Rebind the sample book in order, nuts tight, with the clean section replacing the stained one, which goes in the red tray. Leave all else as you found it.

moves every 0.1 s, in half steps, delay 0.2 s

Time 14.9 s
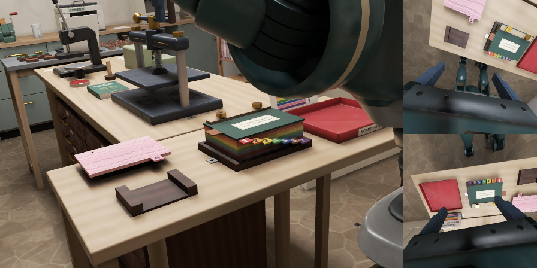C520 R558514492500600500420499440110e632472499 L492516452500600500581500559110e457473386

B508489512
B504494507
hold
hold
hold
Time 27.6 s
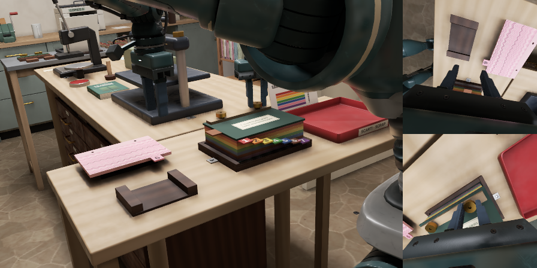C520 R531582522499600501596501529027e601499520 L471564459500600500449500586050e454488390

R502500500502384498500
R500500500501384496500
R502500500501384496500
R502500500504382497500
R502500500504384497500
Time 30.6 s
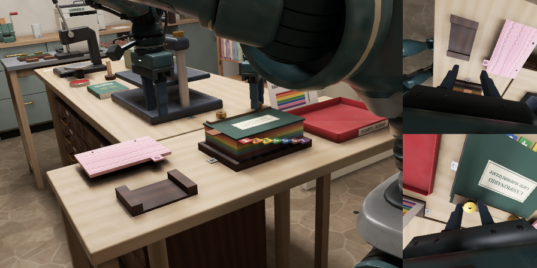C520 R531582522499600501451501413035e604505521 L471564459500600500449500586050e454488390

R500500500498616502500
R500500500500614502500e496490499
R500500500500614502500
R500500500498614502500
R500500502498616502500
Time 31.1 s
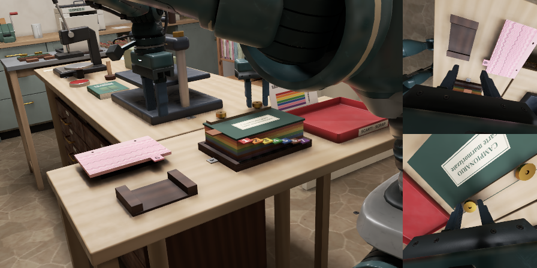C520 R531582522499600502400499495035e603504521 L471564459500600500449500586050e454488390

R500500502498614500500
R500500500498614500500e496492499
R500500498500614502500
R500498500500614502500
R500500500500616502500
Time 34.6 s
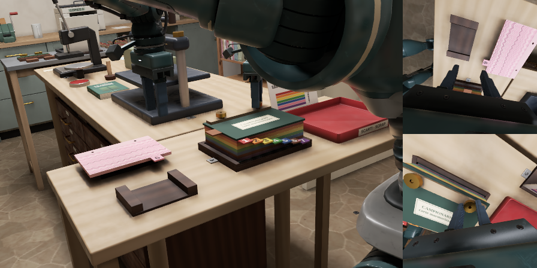C520 R531582522499600501524500597027e602501520 L471564459500600500449500586050e454488389

R500500500502384498500
R500500500502384500500e500500500
R500500502502382500500
R500500502502382500500
R500500502502384500500
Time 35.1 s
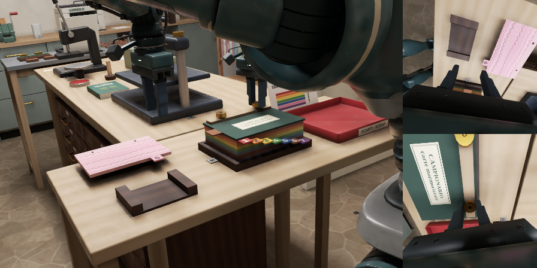C520 R531582522499600501429499570027e603503521 L471564459500600500449500586050e454488390

R500500502502386498500
R500500502502384498500e500500500
R500500502502384500500
R500500500502384498500
R500500500502384498500
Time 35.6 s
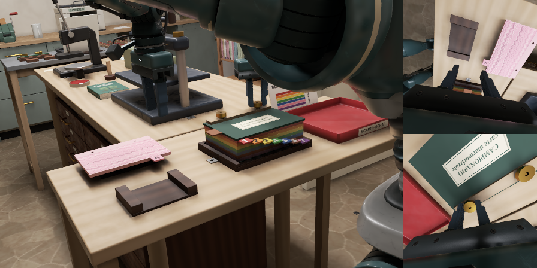C520 R531582522499600501404499473027e603504521 L471564459500600500449500586050e454488389

R500500500502386498500
R500500500502402498500e500500500
R500500500502424498500
R500500500502456498500
hold
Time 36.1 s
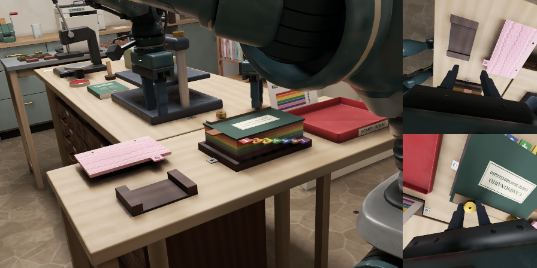C520 R531582522499600500466500406027e604505521 L471564459500600500449500586050e454488390

hold
hold
R500500500502504500510
R500500500502512500508
R500500500502534500500
R500500500500558500500
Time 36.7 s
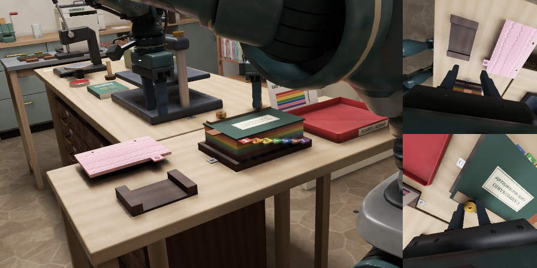C520 R531582522499600500478500403027e604505521 L471564459500600500449500586050e454488390

R500500500500584502500e496490499
R500500500500602502500
R500498500500612502500
R500500500498614502500
R500500502498616502500
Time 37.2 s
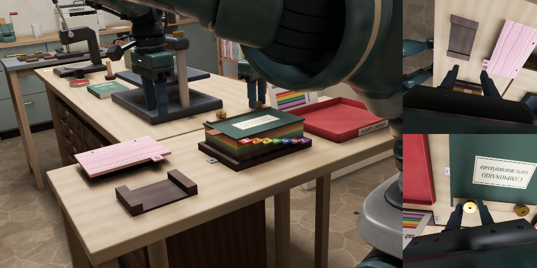C520 R531582522499600501428500431035e603504521 L471564459500600500449500586050e454488390

R500500500498616502500e494492499
R500500500500614502500
R500500500500614502500
R500500500498614502500
R500500500498616502500
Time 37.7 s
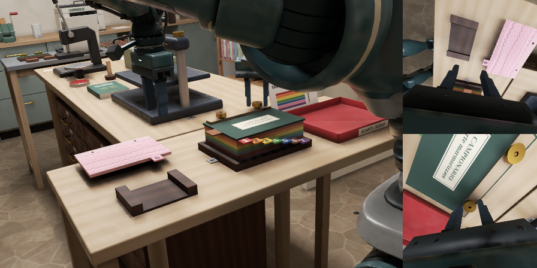C520 R531582522499600502404498526035e603503521 L471564459500600500449500586050e454488389

R500500500498614500500e496492499
R500500500500614500500
R500500500500614502500
R500502500500614502500
R500500502498614502500e498490498
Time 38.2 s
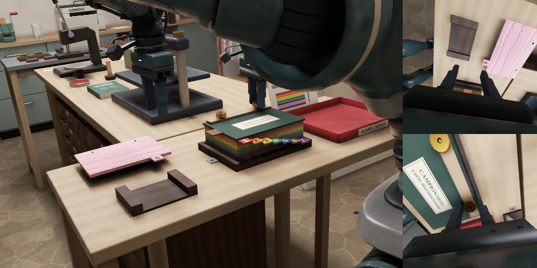C520 R531582522499600502473498596035e602502520 L471564459500600500449500586050e454488390

R500500500498614502500
R500498500500616502500
R500500498500616500500
R500500500500614500500
R500500500498614502500e494486497
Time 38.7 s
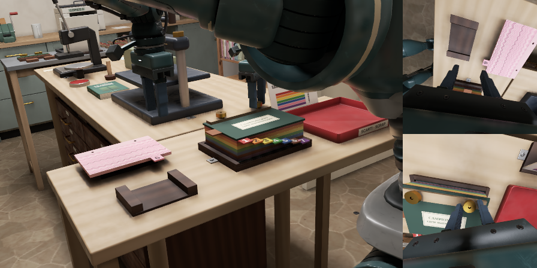C520 R531582522499600502568500573035e602500520 L471564459500600500449500586050e454488390

R500500500498614502500
R500500500500616502500
R500500500500616500500
R500500500500612502500
R500500500498596502500
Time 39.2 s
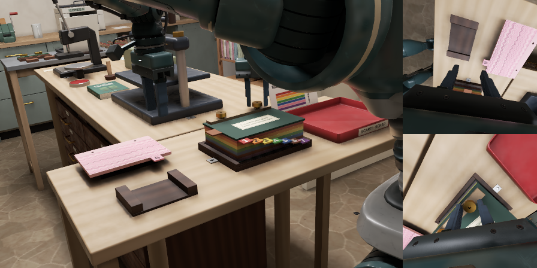C520 R531582522499600501598501479035e601498520 L471564459500600500449500586050e454488389

R500500500498576500481
R500500500500546500500
hold
R500500500500480500500
R500500500500446500500
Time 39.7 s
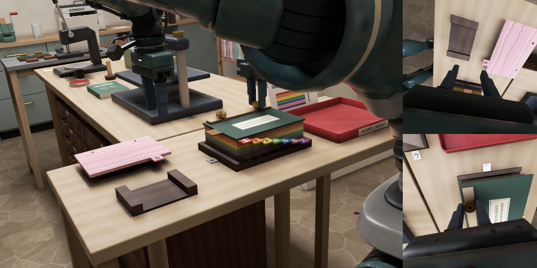C520 R531582522499600501556501417027e600496519 L471564459500600500449500586050e454488389

R500500500500414500500e504504501
R500500500500394498500
R500500500502386498500
R500500500502384498500
R500500500500384498500
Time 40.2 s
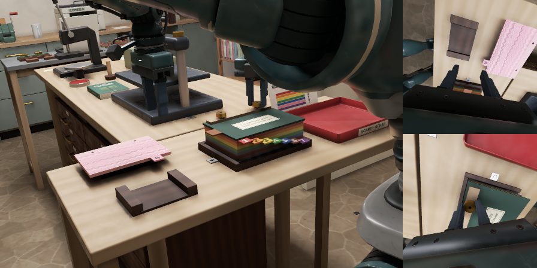C520 R531582522499600501590501457027e601497520 L471564459500600500449500586050e454488389

R500500500500384498500e504506501
R500500500502384498500
R500500500502384498500
R502500500502382498500
R502500500502384498500e498502500
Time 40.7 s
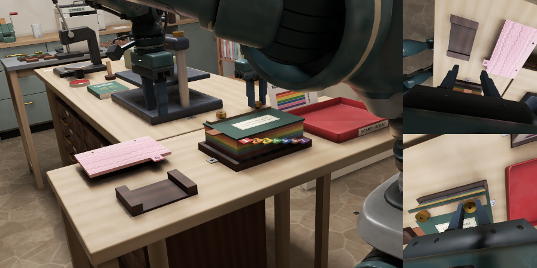C520 R531582522499600501583500556027e602500520 L471564459500600500449500586050e454488389

R502500500502384498500
R502500500502382498500
R502500500502384498500
R500500500504384497500
R500500500504384497500e500502500
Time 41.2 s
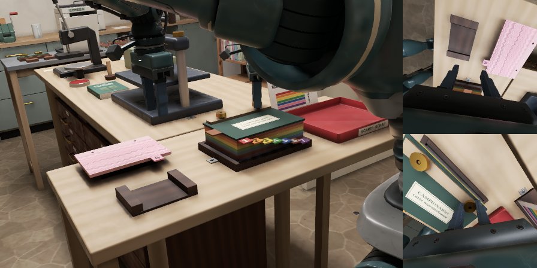C520 R531582522498600501493499600026e603502520 L471564459500600500449500586050e454488389

R500500502502384498500
R500500502502384498500
R500500502502384500500e500498500
R500500502502384500500
R500500500502384498500
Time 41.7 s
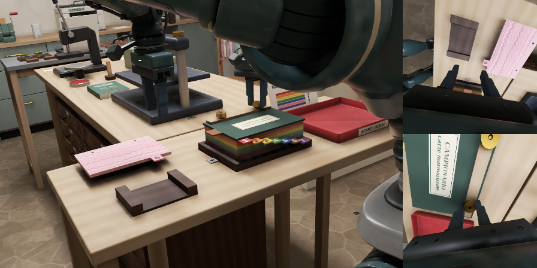C520 R531582522499600501410499545026e603503521 L471564459500600500449500586050e454488389

R500500500502384498500
R500500500500384498500
R500500500500382498500
R500500500502386498500
R500500500502402498500e500500500
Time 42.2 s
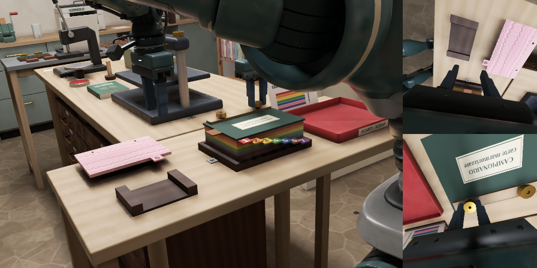C520 R531582522499600501416499445026e604504521 L471564459500600500449500586050e454488390

R500500500502424498500
R500500500502456498500
hold
hold
hold
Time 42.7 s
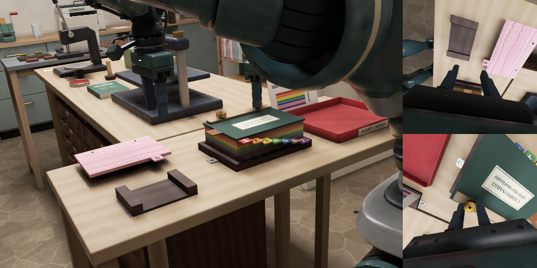C520 R531582522499600501477501403026e604505521 L471564459500600500449500586050e454488390

R500500500500504500510
R500500500500512500509
R500500500500534500500
R500500500500558500500
R500500500500584502500e496490499
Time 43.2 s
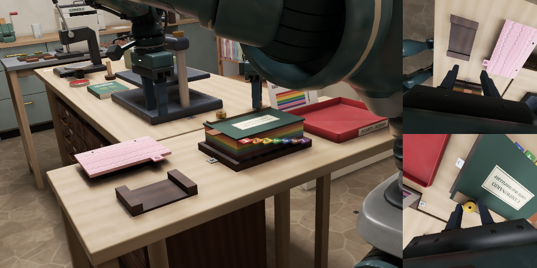C520 R531582522499600501472500404035e604505521 L471564459500600500449500586050e454488390

R500500500500602502500
R500498500500612500500
R500500500498616500500
R500500500500614502500
R500500500500614502500
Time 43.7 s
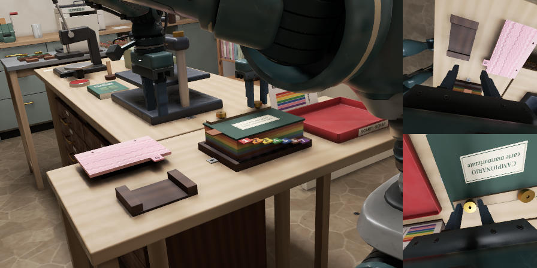C520 R531582522499600501410500456035e604504521 L471564459500600500449500586050e454488389

R500500500500614502500e496488499
R500500500498616502500
R500500500498616502500
R500500502500614502500
R500500502500614502500
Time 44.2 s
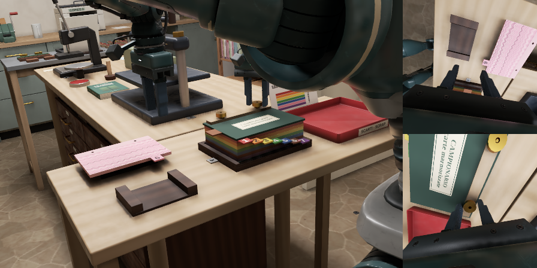C520 R531582522499600501416498554035e603502521 L471564459500600500449500586050e454488389

R500500500500614502500e496492499
R500500500498616502500
R500500500498614502500
R500500500498616502500
R500500500500614500500e492488497
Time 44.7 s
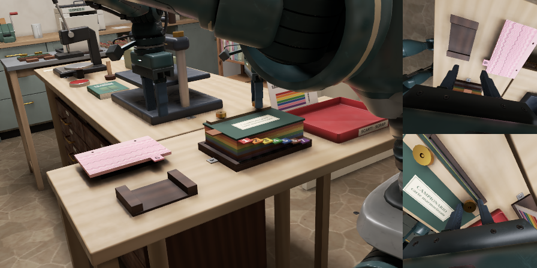C520 R531582522499600502503499600035e603501520 L471564459500600500449500586050e454488390

R500500500500614500500
R500500500500616502500
R500500500498616502500
R500500500498614502500
R500500500500614500500e494488497
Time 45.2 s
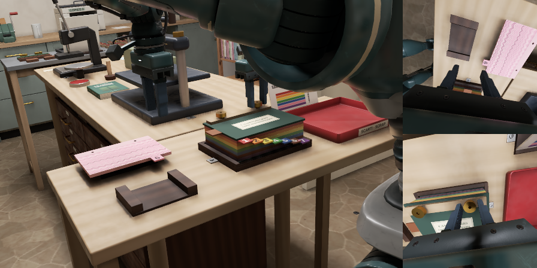C520 R531582522499600502587500549035e602500520 L471564459500600500449500586050e454488389

R500500498500614500500
R500498500500614502500
R502500500498612502500
R500500500498596502500e495486497
R500500500500576500481
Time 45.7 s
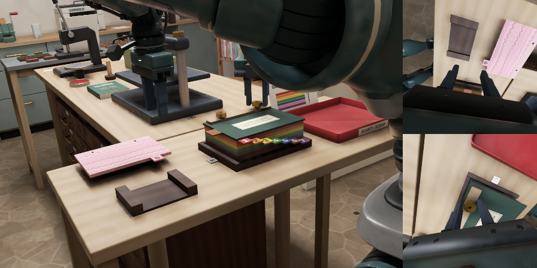C520 R531582522499600502587501451035e601498520 L471564459500600500449500586050e454488389

R500500500500548500500
hold
R500500500500480500500
R500500500500446498500
R500500500500414498500
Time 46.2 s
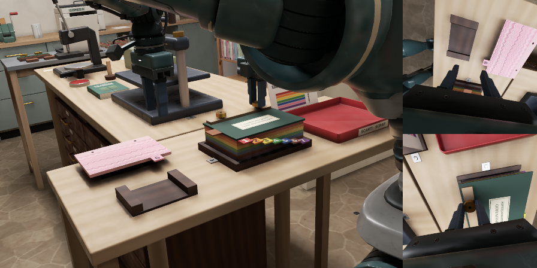C520 R531582522499600501556501417025e600495519 L471564459500600500449500586050e454488389

R500500500502394498500
R500500500502386498500
R500500500500384498500
R500500500500384498500
R500500500502382498500e498502500
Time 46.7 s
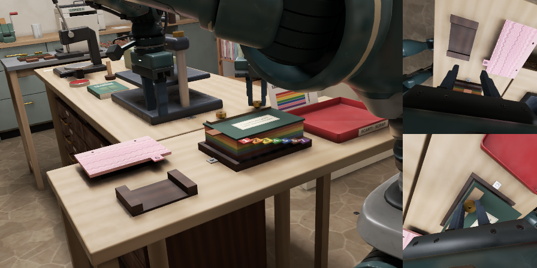C520 R531582522499600501599501487025e601498520 L471564459500600500449500586050e454488389

R500500500502384498500
R500500500502384498500
R500500500502384498500
R500500500502384498500
R502500500504384497500
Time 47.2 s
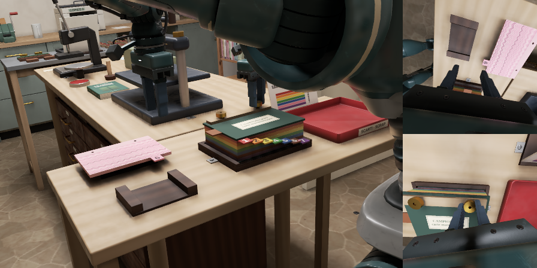C520 R531582522498600501561500579025e602500520 L471564459500600500449500586050e454488389

R502500500504382497500e500500500
R500500500502382498500
R500500500502382498500
R500500500502384498500
R500500502502384498500
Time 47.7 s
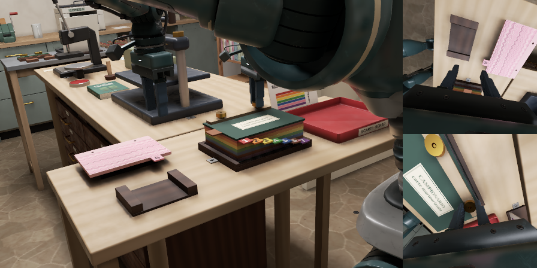C520 R531582522499600501462499593025e603502520 L471564459500600500449500586050e454488390

R500500502502384500500e500500500
R500500502502384500500
R500500502502384498500
R500500502502384500500
R500500502502384500500
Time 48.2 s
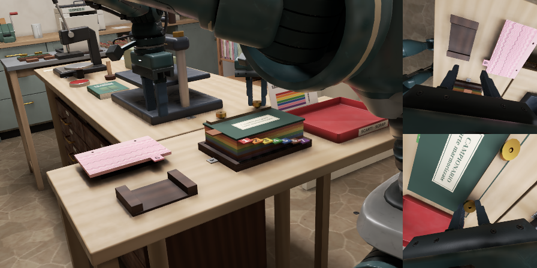C520 R531581522499600501401499515025e603503521 L471564459500600500449500586050e454488390

R500500500504382497500e500502500
R500500500504384497500
R500500500502386498500
R500500500502402498500e500500500
R500500500502424498500
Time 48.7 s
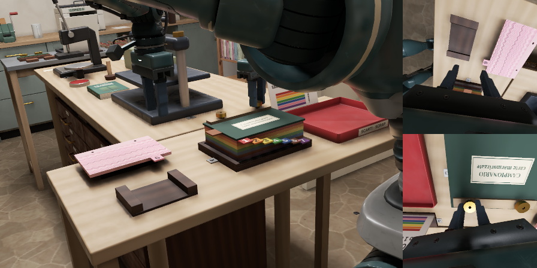C520 R531581522499600501437500422025e604505521 L471564459500600500449500586050e454488390

R498498500500456500500
R498494500
hold
hold
hold
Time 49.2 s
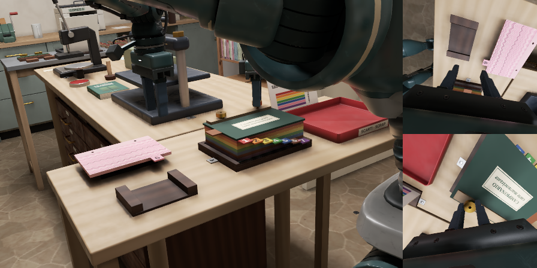C520 R531581522499600501478501402025e604505521 L471564459500600500449500586050e454488390

R500484500
R500470500500502500500
R498468502500514500500
R499478504500528500500
R495486507500544500500
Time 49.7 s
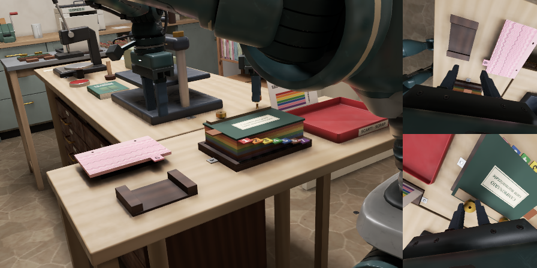C520 R531577522499600501477501403025e605503521 L471564459500600500449500586050e454488390

R493490507500556500500e492486497
R491496509500572500500
R491500511500588502500
R490504514500598502500
R490506516498598502500
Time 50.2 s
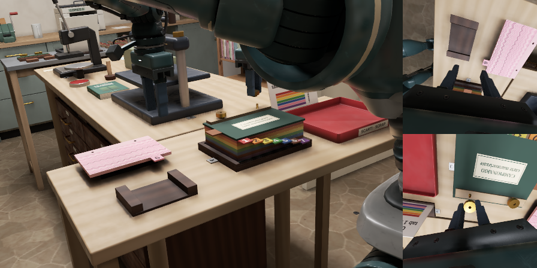C520 R530574524499600501433500426025e603501520 L471564459500600500449500586050e454488390

R490506514498598502500
R490506514500600502500e488498498
R490506514500600502500e481492497
R490504514500600502500
R490504514500600502500
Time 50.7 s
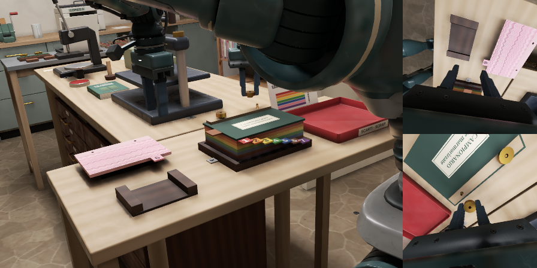C520 R527576527499600501400499506025e600501520 L471564459500600500449500586050e454488390

R490506514500600502500
R490506514498600502500
R490504512498600502500
R490504514500600500500e481494495
R490506514500600500500e483494494
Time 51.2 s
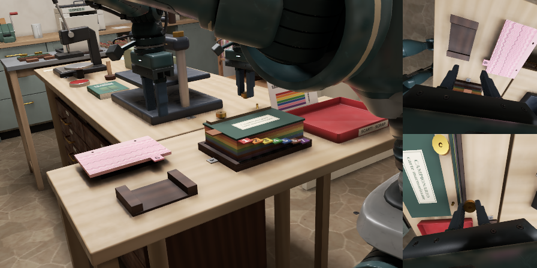C520 R524577531499600501442498582025e597501519 L471564459500600500449500586050e454488389

R490506514500600502500e481494495
R490506514500600502500e485500496
R490508514500602502500e483504496
R490512514500600502500e479502495
R490520514500596502500e479506495
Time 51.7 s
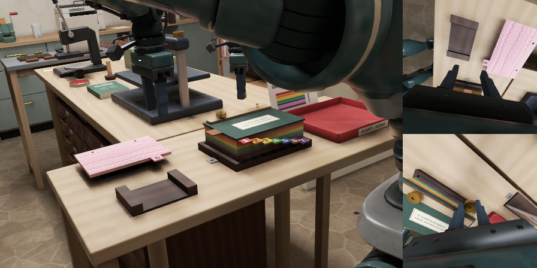C520 R521578534499600502528499596025e592500518 L471564459500600500449500586050e454488389

R490528512500586502500
R495548507500560500500
R499564504500534500500
R498572502
R500574500
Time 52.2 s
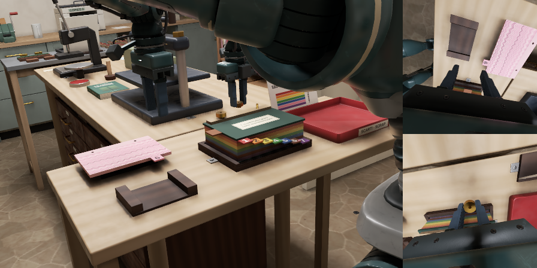C520 R519587537500600502584499554025e587504517 L471564459500600500449500586050e454488390

R500564498
R500546500
R500524502
hold
hold
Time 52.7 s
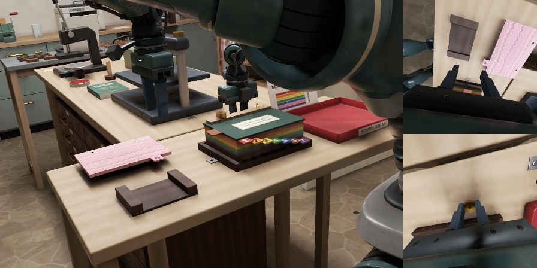C520 R519603537500600502586500552025e584514516 L471564459500600500449500586050e454488390

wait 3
R500502500
R500506500
R500510500
R500510500
R500500500
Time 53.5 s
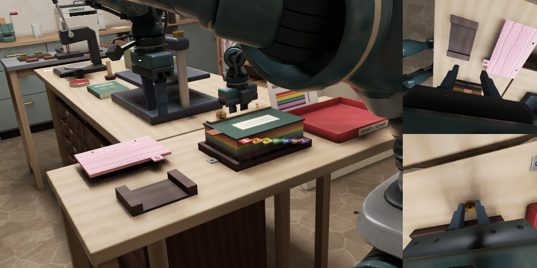C520 R519604537499600502585500552025e583515515 L471564459500600500449500586050e454488390

hold
hold
hold
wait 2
R500500498500502500517
hold
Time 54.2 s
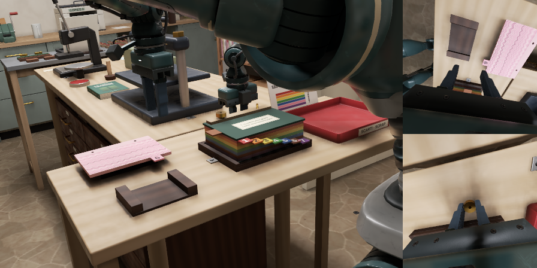C520 R519604537499600502585500552025e583515515 L471564459500600500449500586050e454488390

hold
hold
R500496500
R500482500
R500462500
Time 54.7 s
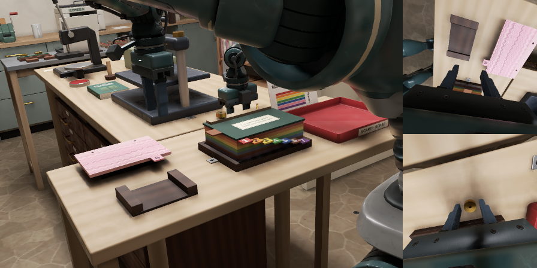C520 R519604537499600502586500551042e583515515 L471564459500600500449500586050e454488390

R500432502
R500408500
R495402493498506500500
R491414479498514500500
R485442466500526500500
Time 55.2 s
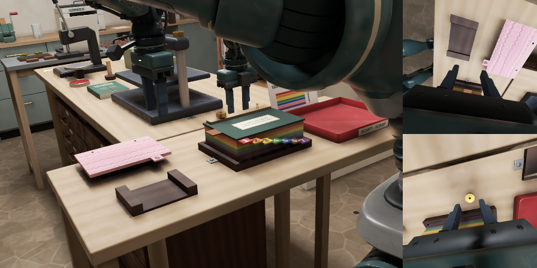C520 R519588537499600502586500551042e586507517 L471564459500600500449500586050e454488390

R482470456500534500500
R479488452500538500500
R477490453498538500500
R477490451498538500500
R477490451500538500500
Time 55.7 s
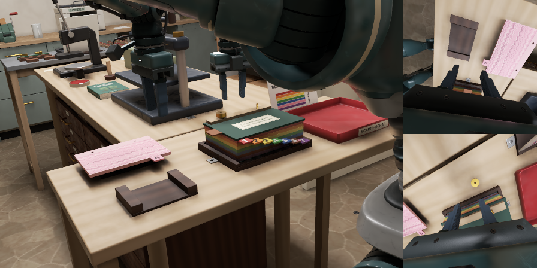C520 R515577527499600502596500526042e586498516 L471564459500600500449500586050e454488390

R479490450500538500500e478478485
R479490452500538500500
R479490452500538500500
R479490452500538500500
R480490458500532502500
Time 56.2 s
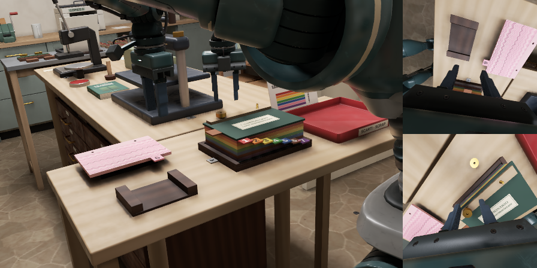C520 R509574514500600502600500492042e580493512 L471564459500600500449500586050e454488390

R486494470498524502500
R492498483498514500500
hold
hold
hold
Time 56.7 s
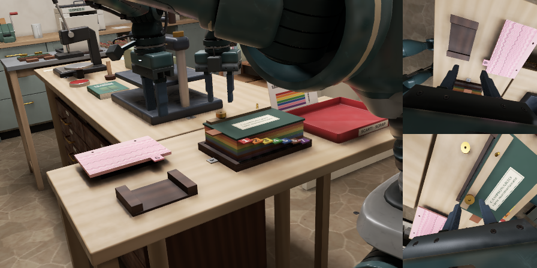C520 R506573506499600501596501471042e576491509 L471564459500600500449500586050e454488390

hold
R500512500
R500524500
R500536500
R500538500
R500534500
R502526500
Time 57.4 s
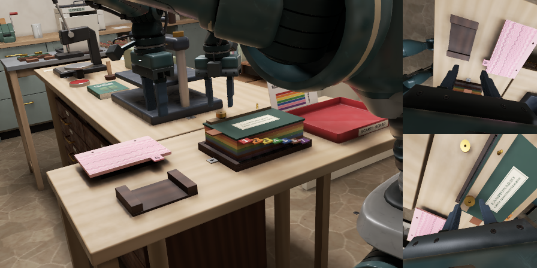C520 R505577506500600501596501471042e575493509 L471564459500600500449500586050e454488389

R502514502
R500506500
hold
hold
R500500500500500502474
